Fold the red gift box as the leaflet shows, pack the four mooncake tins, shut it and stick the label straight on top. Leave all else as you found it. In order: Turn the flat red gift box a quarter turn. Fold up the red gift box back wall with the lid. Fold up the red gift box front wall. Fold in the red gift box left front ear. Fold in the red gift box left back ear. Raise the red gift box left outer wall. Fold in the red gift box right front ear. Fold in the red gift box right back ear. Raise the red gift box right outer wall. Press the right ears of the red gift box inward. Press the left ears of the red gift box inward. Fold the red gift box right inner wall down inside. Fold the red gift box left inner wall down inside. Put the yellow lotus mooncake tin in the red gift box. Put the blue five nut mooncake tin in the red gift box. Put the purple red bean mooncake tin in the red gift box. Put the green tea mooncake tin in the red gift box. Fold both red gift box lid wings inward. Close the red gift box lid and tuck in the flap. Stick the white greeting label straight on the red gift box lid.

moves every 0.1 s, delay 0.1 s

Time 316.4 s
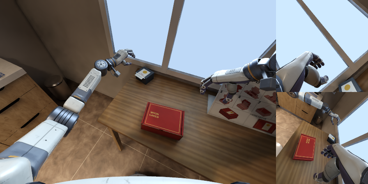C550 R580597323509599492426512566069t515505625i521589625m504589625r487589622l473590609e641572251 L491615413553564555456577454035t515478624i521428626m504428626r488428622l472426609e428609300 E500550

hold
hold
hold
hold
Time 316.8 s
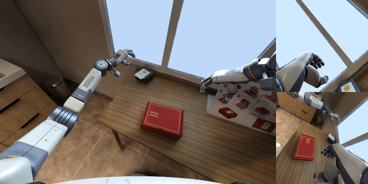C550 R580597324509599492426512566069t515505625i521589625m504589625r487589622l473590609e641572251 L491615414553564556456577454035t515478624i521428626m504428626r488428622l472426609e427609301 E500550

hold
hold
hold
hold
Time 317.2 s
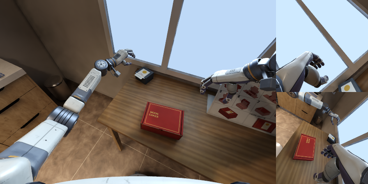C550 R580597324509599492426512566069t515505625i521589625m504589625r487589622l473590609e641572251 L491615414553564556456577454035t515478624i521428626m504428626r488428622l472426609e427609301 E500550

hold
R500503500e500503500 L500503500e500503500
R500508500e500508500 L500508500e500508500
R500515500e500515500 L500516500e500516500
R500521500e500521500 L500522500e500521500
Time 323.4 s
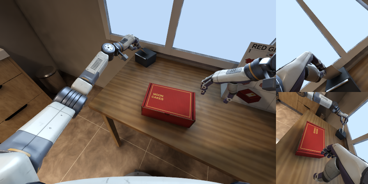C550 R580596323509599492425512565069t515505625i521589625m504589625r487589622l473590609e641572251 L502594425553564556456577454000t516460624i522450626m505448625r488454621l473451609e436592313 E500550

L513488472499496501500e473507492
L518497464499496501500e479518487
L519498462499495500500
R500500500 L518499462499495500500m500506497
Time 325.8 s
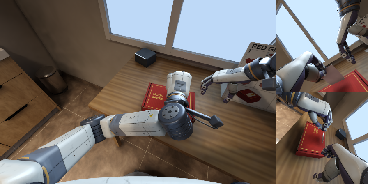C550 R580596323509599492425512565069t515505625i521589625m504589625r487589622l473590609e641572251 L545588332520572567479570431000t516460624i522450626m504448625r488454621l473451609e460615296 E500550

L501506501e495497504
L502514504e489493508
L500519502e486491511
L498519495e487492510
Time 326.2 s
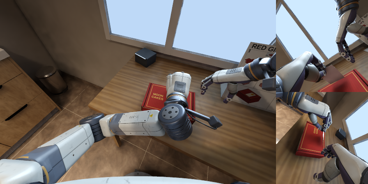C550 R580596323509599492425512565069t515505625i521589625m504589625r487589622l473590609e641572251 L545592333520572567479569431000t516460624i522450626m504448625r488454621l473451609e457613299 E500550

L496518489e491502500
L496516485m500506497e494510492
L496517484e495513488
L495517485e494511490
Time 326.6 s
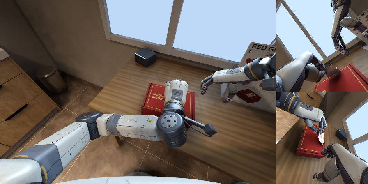C550 R580596323509599492425512565069t515505625i521589625m504589625r487589622l473590609e641572251 L544597330520572567479570431000t516460624i522450626m504449625r488454621l473451609e454614298 E500550

L496519486e493510491
L496519488e493509492
L497520489e493508492
L497521491
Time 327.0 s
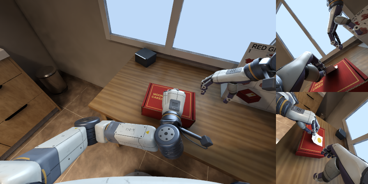C550 R580596323509599492425512565069t515505625i521589625m504589625r487589622l473590609e641572251 L542604324520572567479570431000t516460624i522450626m504449625r488454621l473451609e452618295 E500550

L498516494
hold
hold
hold
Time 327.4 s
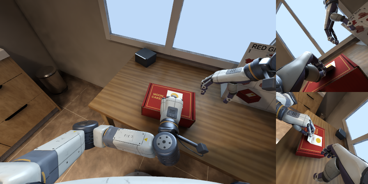C550 R580596323509599492425512565069t515505625i521589625m504589625r487589622l473590609e641572251 L541610322520572567479570431000t516460624i522450626m504449625r488454621l473451609e450620292 E500550

R482508507 L501501501500499500500
R463515513 L502500500500498500500
R449520518 L503501500500497500500
R450519519
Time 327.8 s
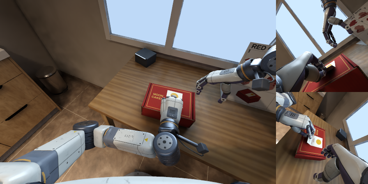C550 R574599326509599492425512565069t515505625i521589625m504589625r487589622l473590609e638579258 L541610322519572567480570431000t516460624i522450626m504449625r488453621l473451609e450621293 E500550

R455520516 L502501500
R463522513 L501500500499499500500
R478521508500500500500 Lr500503499
R491519503
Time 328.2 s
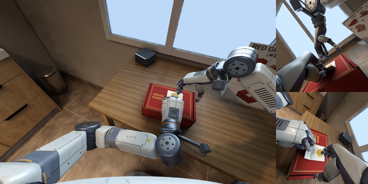C550 R557606332509599492425512565069t515505625i521589625m504589625r487589622l473590609e628591273 L542610322518572567481570431000t516460624i522450626m504449625r488453621l473451609e452621292 E500550

R499516500
R500514499 Lr501504498
R501509500 L501501500
hold
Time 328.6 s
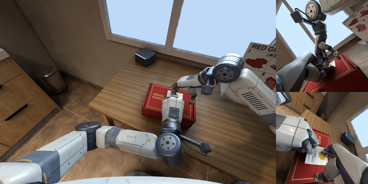C550 R554612333509599493425511565068t515505625i521588625m504588625r487589622l473590609e626594273 L542610322518572567482569430000t516461624i522450626m504449625r487454621l473451609e452621292 E500550

L501501501500500500500
hold
hold
Lt501492497i499505498m500502499r501502499
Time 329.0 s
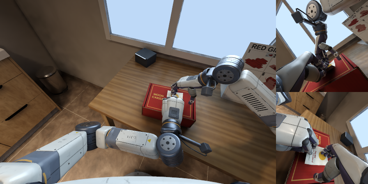C550 R554612333508600494425510565068t515505625i521588625m504588624r487589622l473590609e627594273 L542610322518572567482569430000t516461624i522450626m504450624r488454621l473451609e453621292 E500550

Ri500502501m501502502 Lt499500500i500501500m500501500r500500501
Rm501503502 Lt500502500i500498501m500498500r500498500l500498500
Lt500504500i500495501m500495500r500496500l500495500
Ri500503500 Lt500510500i501486500m500489500r499485500l500489500
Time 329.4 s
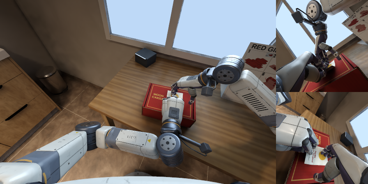C550 R554612333508600494425510565068t515505625i521588626m504588625r487589622l473590609e627594273 L542610322518572567482569430000t516462624i522449626m504449625r488454621l473451609e453621292 E500550

Rm500503501 Lt500513500i499485501m500488501r500487500l499485501
Lt500513500i499488500l500489500
Rm500504501 Lt499510499i499495499r500492500l500493500
Ri499504499 Lt499508499l500496499
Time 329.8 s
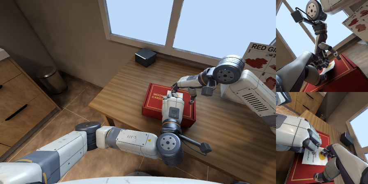C550 R554612333508600494424510565068t515505625i521588626m504588625r487589622l473590609e626594272 L542610322518572567482569430023t516474624i521435627m504436625r488440621l472436610e452621292 E500550

hold
Lt499504500
hold
Rm500504502 L499501497t499500501
